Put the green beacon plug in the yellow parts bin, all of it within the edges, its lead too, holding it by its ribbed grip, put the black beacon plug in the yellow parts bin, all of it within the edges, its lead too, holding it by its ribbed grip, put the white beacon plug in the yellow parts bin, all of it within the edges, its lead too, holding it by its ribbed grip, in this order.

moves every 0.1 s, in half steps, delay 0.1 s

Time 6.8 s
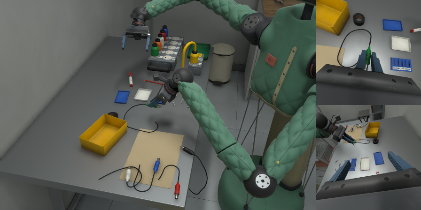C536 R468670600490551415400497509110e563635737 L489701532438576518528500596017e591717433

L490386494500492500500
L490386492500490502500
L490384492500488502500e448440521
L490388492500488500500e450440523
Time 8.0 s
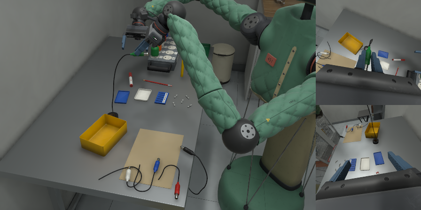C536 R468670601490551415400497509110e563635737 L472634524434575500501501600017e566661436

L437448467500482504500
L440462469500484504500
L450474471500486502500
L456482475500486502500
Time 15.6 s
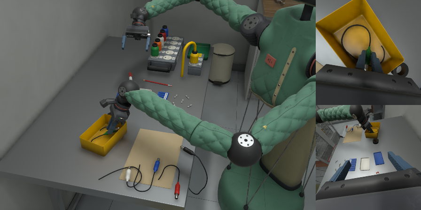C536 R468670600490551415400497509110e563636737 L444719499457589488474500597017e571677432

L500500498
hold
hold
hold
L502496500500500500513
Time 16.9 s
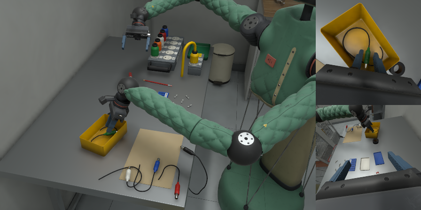C536 R468670600490551415400497509110e563636737 L444712499457589489475500597030e571673432

L504446500
L502462500
hold
L502494498
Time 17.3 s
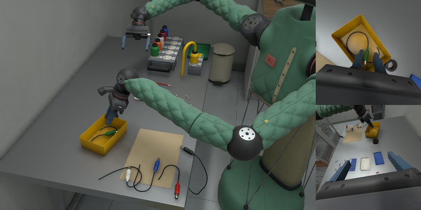C536 R468670601490551415400497509110e563636737 L444704499457589489475500597030e570670432

hold
hold
L524494494502506502500
L546492487502514504503
L568490473502522506500
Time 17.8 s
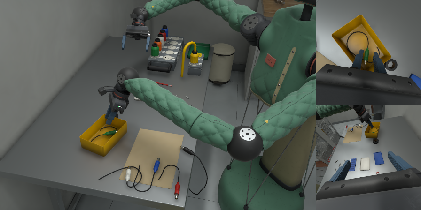C536 R468671601491551415400497509110e563636737 L447704498456589490478500598030e574670426

R504494498 L587490469502528506500
L597490468502532506500
L598488470502534506503
L600488470502534506500
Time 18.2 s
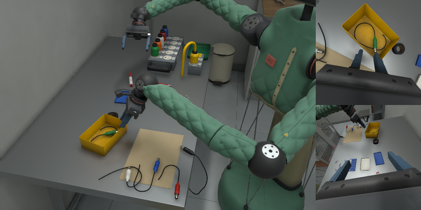C536 R468670600490551415400496509110e563636737 L465702492450587501500498600036e591673409

R502498500 L598490470504534506500
L603490468504536506500
L603488468504536506503
L605488468502536506500e601502444
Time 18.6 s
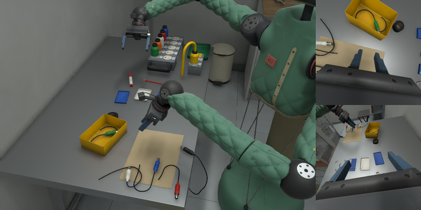C536 R468670600490551415400497509110e563636737 L487700485448584516526498597039e613676394

L603488468502536508500e601498450
L603488468504534508500
L605494468504534506503
L603500468502534506500
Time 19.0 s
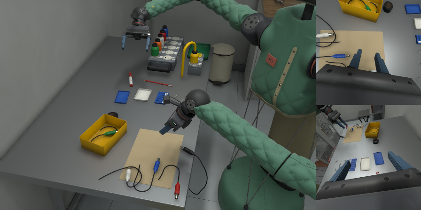C536 R468670600490551415400496509110e563636737 L509698478449581530549498587042e637675383

L600512470502532506500
L582534477502522504500
L564554483502514502500
R502498500 L538550491
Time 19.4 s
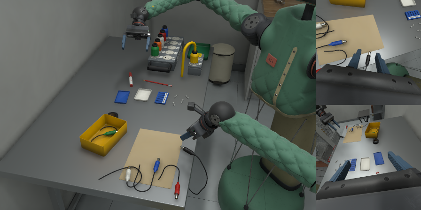C536 R468670600490551415400496509110e563636737 L528703473453578541566500576042e658678378

L522538494
L510520498
hold
hold
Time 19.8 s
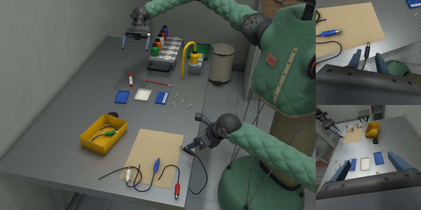C536 R468670600490551415400497509110e563636737 L532710472453578542567500575042e661680378

hold
L502498498
R504496500 L502500498
L498516504e488504504
L492532508
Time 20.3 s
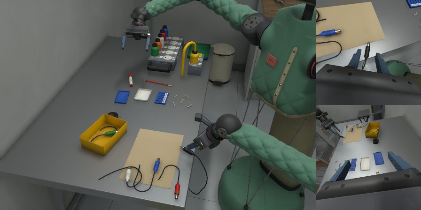C536 R468670600490551415400497509110e563635737 L532712472454578542567500574042e661680378

L490538508500498500500
L494538506
L498530504
L500522502
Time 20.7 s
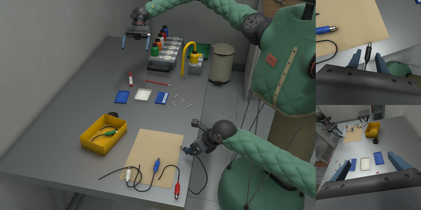C536 R468670600490551415400497509110e563635737 L529720474453578541566500575042e659684379

L502510500
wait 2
L502498500500500500460
L502498500500500500460
L502498500500500500460
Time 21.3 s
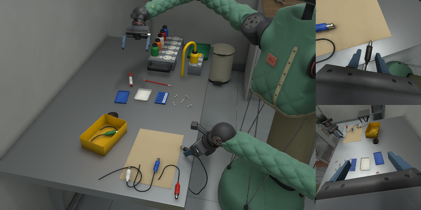C536 R468670600490551415400497509110e563635737 L529722474453578541566500575042e659685380

L502496498500500500460
hold
hold
hold
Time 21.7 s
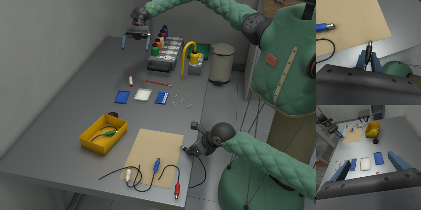C536 R468670600490551415400497509110e563635737 L529722474454578541566500575017e659684380

hold
hold
hold
L504488500
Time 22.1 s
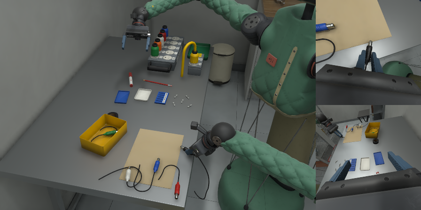C536 R468670600490551415400497509110e563635737 L529722474454578541566500575017e659684380

L508476498500498500500
L512462496500494500500
L514450494502492500500
L518436490502488500500
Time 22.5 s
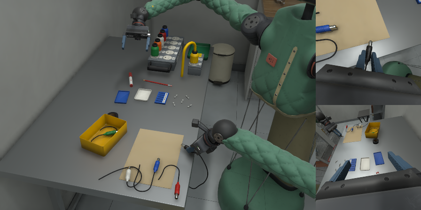C536 R468670600490551415400497509110e563635737 L531716473452578540564500577017e660682379

L522424486500484500500e508464490
L524410486500480498500e506458488
L526400484500476498500e504456490
L524396482500474498500e500456492
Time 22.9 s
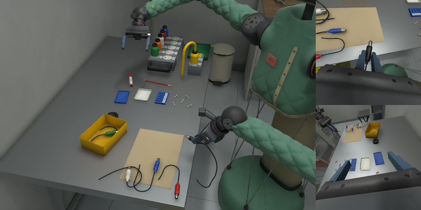C536 R468670600490551415400497509110e563635737 L535699471448579534553499585017e663673376

L522392482500470498500e492454494
L516394484500468496500e482454494
L508398486500468496500e466454499
L498398488500466498500e456454501
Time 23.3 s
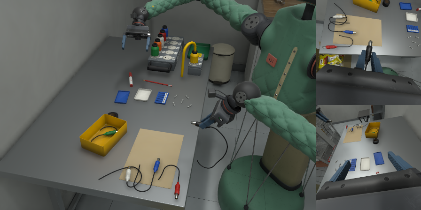C536 R468670600490551415400497509110e563636737 L539676467443580521532498595017e661662375

L488404494500464498500
L476414498500464498500
L464420501500464498500
L452438505500464498500
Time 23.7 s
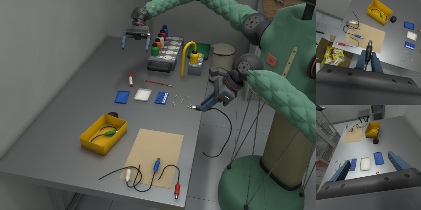C536 R468670600490551415400497509110e563636737 L535657466441581506506497600017e647652377

L438448511500464498500
L426464515500466498500
L418474519500466498500e387470546
L412486521500468498500e393470550
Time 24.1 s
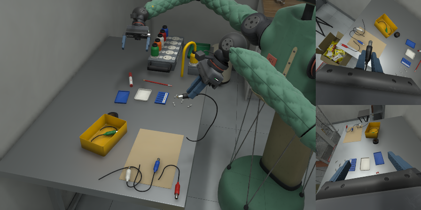C536 R468670600490551415400497509110e563636737 L519647469444582491479497598017e624644385

Re490510496 L406492522500468498500e391476556
L400498522500470498500
L402500520498472500500
L400504518498472500500
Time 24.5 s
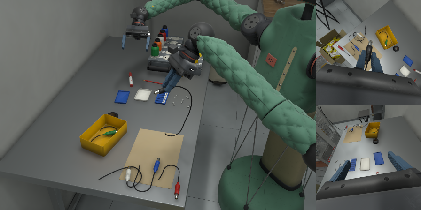C536 R468670601490551415400497509110e563635737 L498646474450584478457497590017e602639397

L398500518500472500500
L398500518500472500500
L400500516500474500500
L400500514500474500500
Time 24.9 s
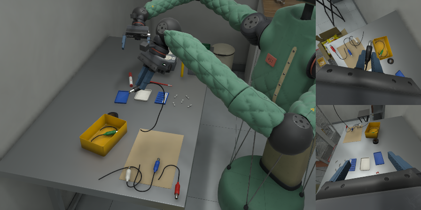C536 R468670600490551415400497509110e563635737 L475647478457584468438498579017e584636413

L398500512500474500500
L400500514500474500500
L404500514500476500500
L414500513498478500500
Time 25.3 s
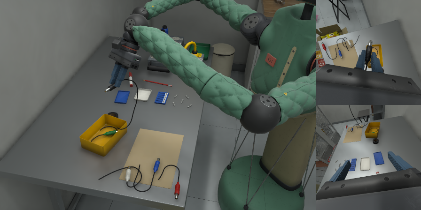C536 R468670600490551415400497509110e563635737 L452647482465585460424499565017e568633432

L424500509498480500500
L438498507500484500500
L450498505500488500500
L466498503500492502500
